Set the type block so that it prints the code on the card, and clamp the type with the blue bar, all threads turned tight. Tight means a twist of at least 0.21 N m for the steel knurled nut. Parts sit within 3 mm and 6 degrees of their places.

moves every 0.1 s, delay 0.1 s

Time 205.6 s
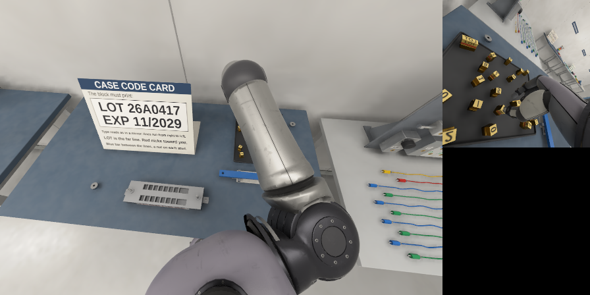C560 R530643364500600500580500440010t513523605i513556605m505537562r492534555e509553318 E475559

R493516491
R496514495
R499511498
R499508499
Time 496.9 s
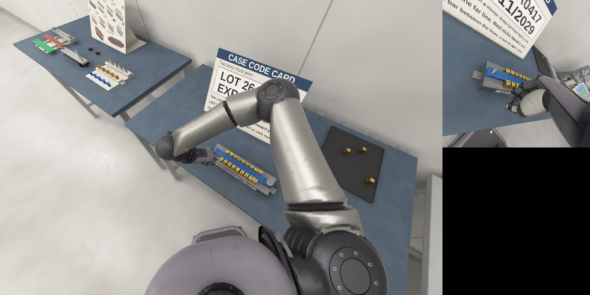C559 R484637317499600500595500530005t512531605i520547606m505548605r492534555e526558313 E490559

E491501
E471504
E451506
E446507
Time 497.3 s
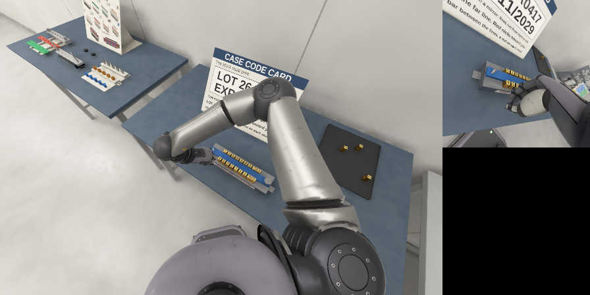C560 R478637316499600500593500536005t512531605i520547606m505548605r492534555e521558315 E486559

E460505
hold
hold
hold
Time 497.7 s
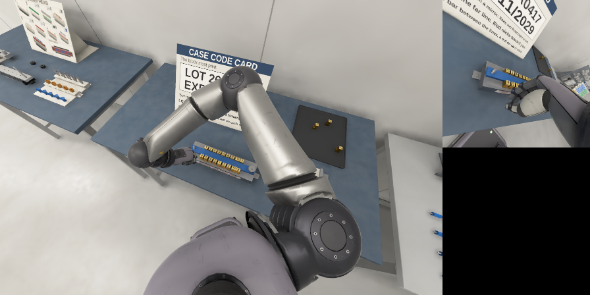C561 R465637312499600500586500551005t512531605i520547606m505548605r492534555e507558318 E476561

hold
hold
hold
R494497505500492500500t500496500i500504500m500503500
R488495512500483500500t500488500i500513500m500512500
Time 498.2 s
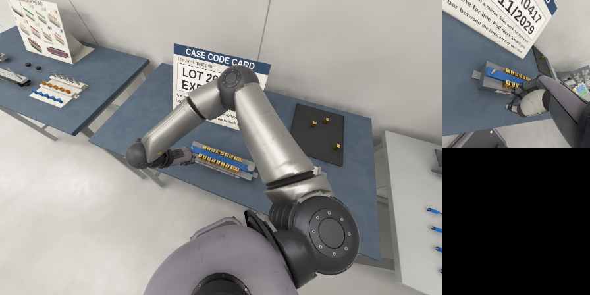C561 R463636313499600500583501556008t512529605i520549605m505550605r492534555e506558318 E476561

R481495520500472500500t500483500i500517500m500517500
R477496525500466500500i500514500
R474498529500461500500
R472500530501459500500
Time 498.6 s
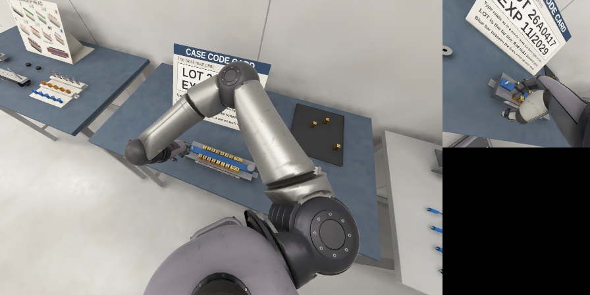C561 R455636322500600499553501585039t512514605i520565606m505565605r492534555e506555317 E476561

R472501531501458500500
R472502531501458500500
R472503532500458500500
R472504531500458501500
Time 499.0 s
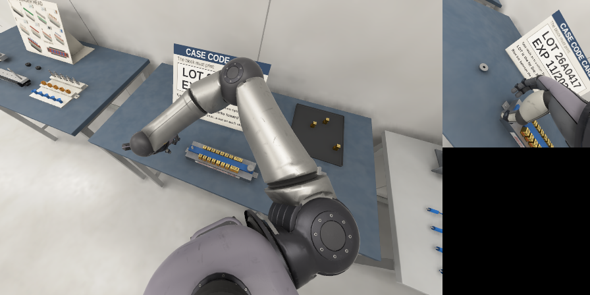C561 R445637333501600500504500600040t512513605i520565606m505566605r492534555e508554318 E476561

R472505532500458501500
R472506531500458501500
R474507529501460501500
R476508526501464501500
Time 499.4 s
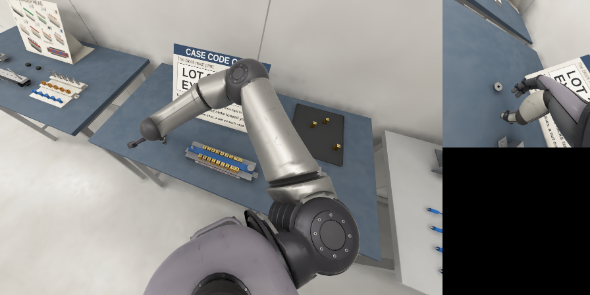C561 R436639343501600499461501592040t512513605i520565606m505566605r492534555e511556319 E476561

R479509522500469501500e501516503
R483510518500474501500e499519503
R487512514500481501500e497516501
R491515510501487501500e494515500
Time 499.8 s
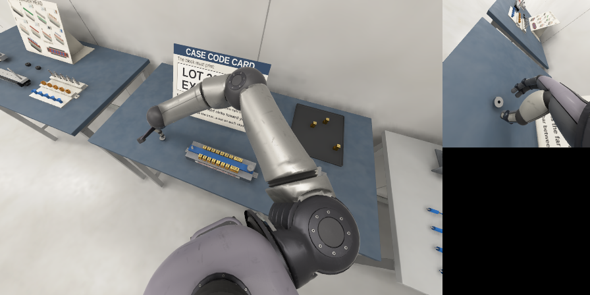C561 R430643350500600500431500572040t512513605i520565606m505566605r492534555e511562320 E476561

R495518504e494516500
R498520501500497500500
R500517499
R500511499
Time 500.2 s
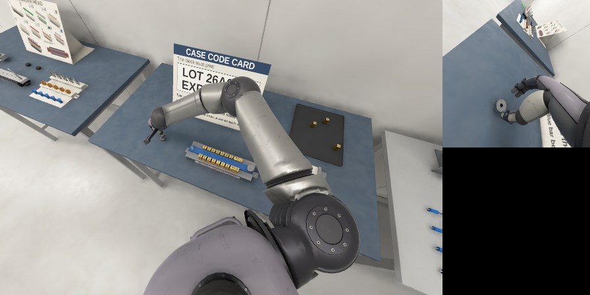C561 R429649351500600500428500569040t512513605i520565606m505566605r492534555e509567320 E476561

R500505499
hold
hold
hold
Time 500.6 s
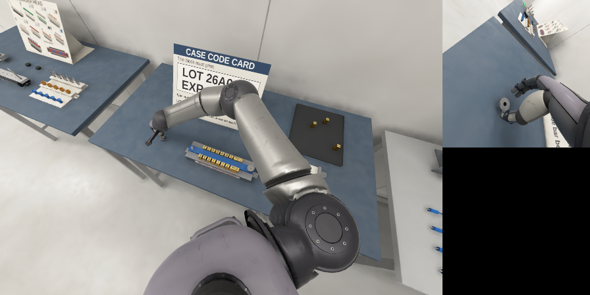C561 R429651351500600500428500569040t512513605i520565606m505566605r492534555e508568319 E476561

R500505498
R500510497
R500513498
R500511499
R500509499
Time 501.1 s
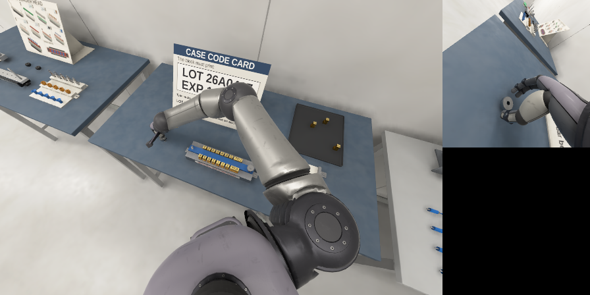C561 R429655351500600500428500569040t512513605i520565606m505566605r492534555e508570319 E476561

R500506499
R500503499e492493497
Re484483493
Re477476489
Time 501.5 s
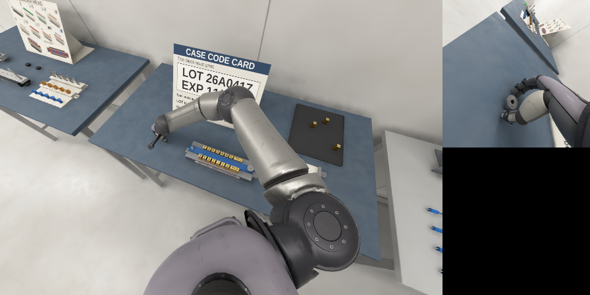C561 R429657351500600500428500569040t512513605i520565606m505566605r492534555e505569318 E476561

Re473475485
R500499499e472478483
Re472480480
Re473485480
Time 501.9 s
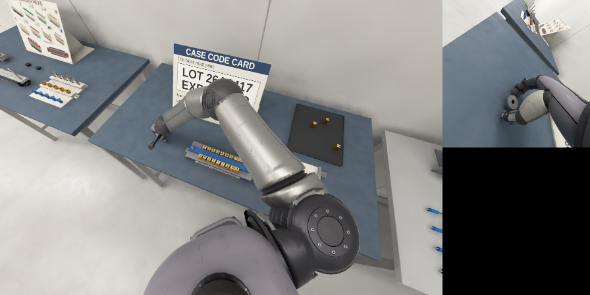C561 R429657351500600500428500569040t512513605i520565606m505566605r492534555e495561313 E476561

Re475488480
Re479492482
Rt500506500i500494500m500495500e483495485
Rt500512500i500488500m500488500
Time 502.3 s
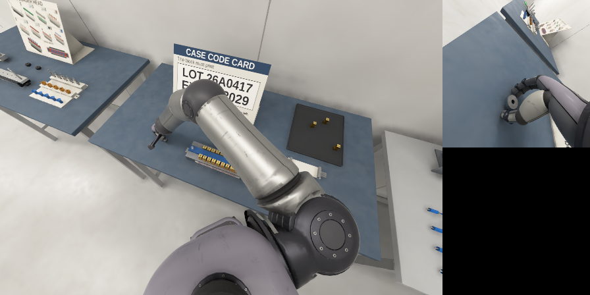C561 R429657351500600500428500569040t512513605i520565606m505566605r492534555e487558306 E476561

Rt501506499i500497499m500498499
R500501500t500503500i500497500m500498500
Rt500501500i500498500m500499500
R500500499t500506499i500494500m500495500
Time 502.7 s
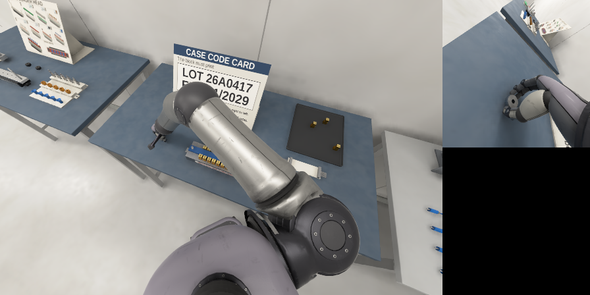C561 R429657351500600500428500569026t513521605i520558605m505560605r492534555e486558305 E476561

Rt501511497i499493498m500493498r500500498
Rt501513497i499493498m500494498
Ri499493498m500494498r500500497
Rt501512497
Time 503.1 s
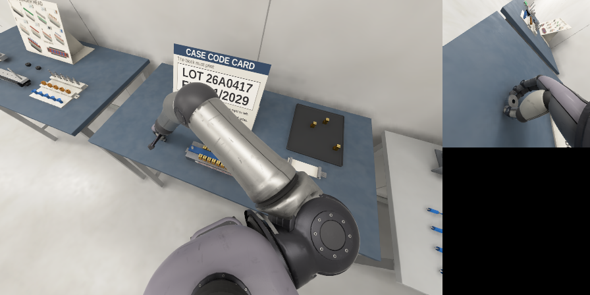C561 R429657351500600500428500569021t512522604i520556605m505557605r492534553e486558305 E476561

R500497499r500500498
R500490499r500500498
R500480499
R500469499r500500498
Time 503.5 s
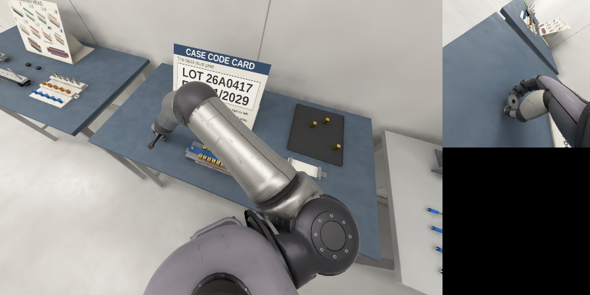C561 R429654351500600500428500569021t512522604i520555605m505557605r492534551e485556304 E476561

R502463498501498500500
R508466495500491500500r500501498
R516473492500483500500
R524480489500473500500
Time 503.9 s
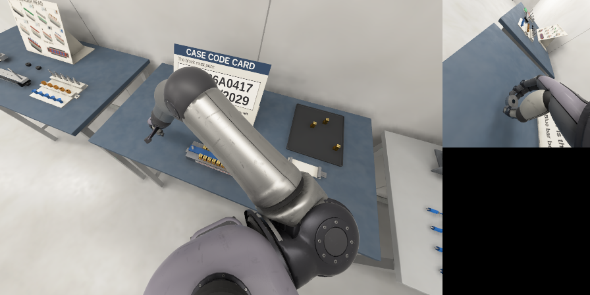C561 R433642350500600500420500559021t512522604i520555605m505557605r492534548e489545303 E476561

R529485487500466500500
R532489484500462500500r500501499e548491524
R533492482499460500500e542495518
R534494482499459500500e534497513
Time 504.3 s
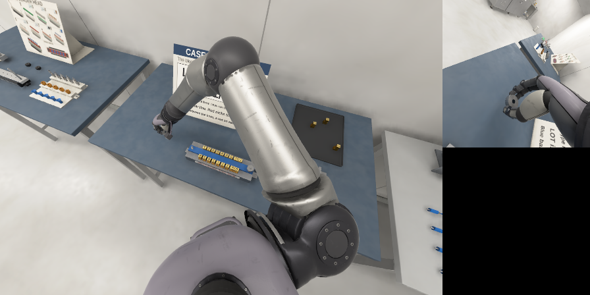C561 R442639345500600500403500524021t512522604i520555605m505557605r492535548e506541312 E476561

R535495483499458500500e526498509
R535496483500458500500e520499507
R535498483500459500500
R533499483500461499500
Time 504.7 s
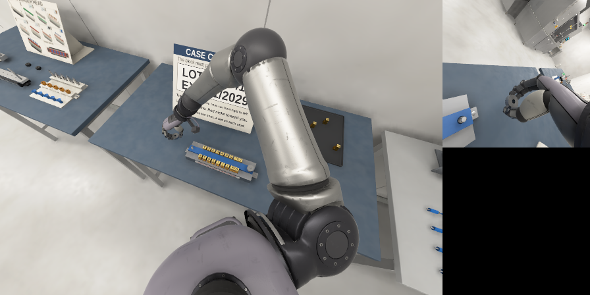C561 R454637339499600501404499473021t512522604i520555605m505557605r492536547e515540315 E476561

R530500485499464499500
R526501487499468499500
R522503489499474499500
R517504492500480500500
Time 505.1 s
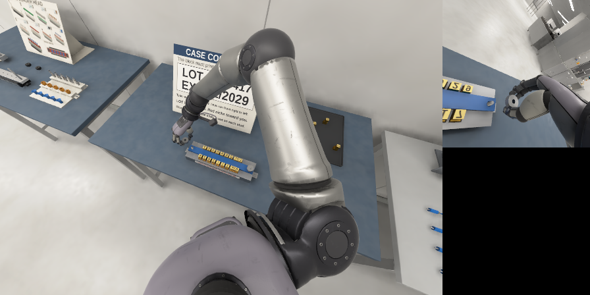C561 R463638335500600500422500438021t512522604i520555605m505557605r492536547e517541316 E476561

R512504494500486500500
R506505496500492500500
R502505497
R500505498
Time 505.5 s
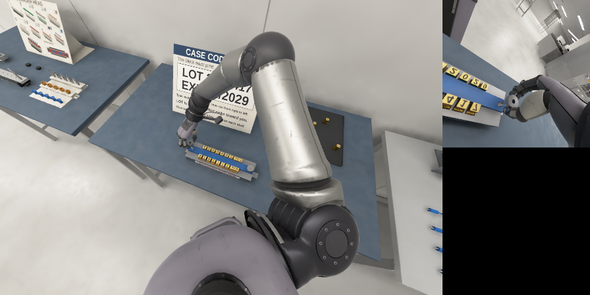C561 R467640333499600500431499428021t512522604i520555605m505557605r492536547e518543317 E476561

hold
R500502499
hold
hold
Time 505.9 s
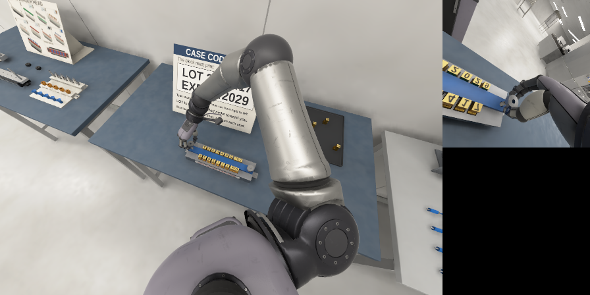C561 R467641333500600500431499428021t512522604i520555605m505557605r492536547e517544317 E476561

R499499499
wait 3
R501501498
R501503497
R501505497
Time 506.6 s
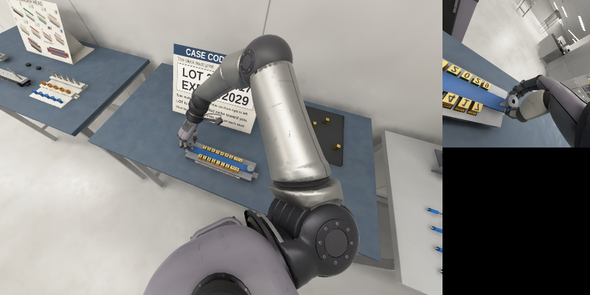C561 R467641333500600500430499428021t512522604i520555605m505557605r492536547e517544317 E476561

R500505498
R500505499
R500504499
R500504499
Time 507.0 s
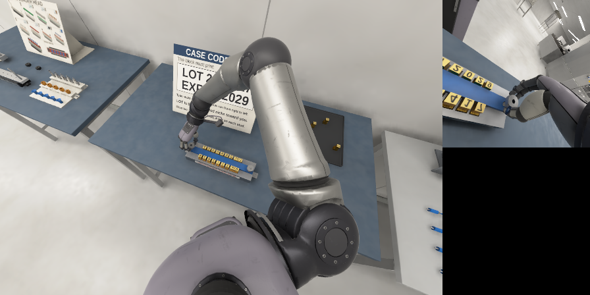C561 R467644333500600500430499428021t512522604i520555605m505557605r492536547e517546318 E476561

R500504499
R499504499
R499504499
R499503498501502499500
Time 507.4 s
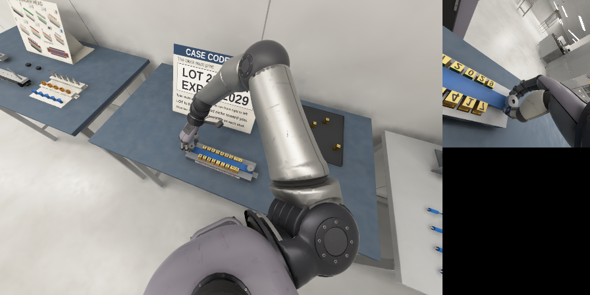C561 R467645333500600500430499428021t513522604i520555605m505557605r492536547e517547318 E476561

R500501498501507499500
R500500499500516500500e506493498
R499500499500527500500
R499500499500542500500
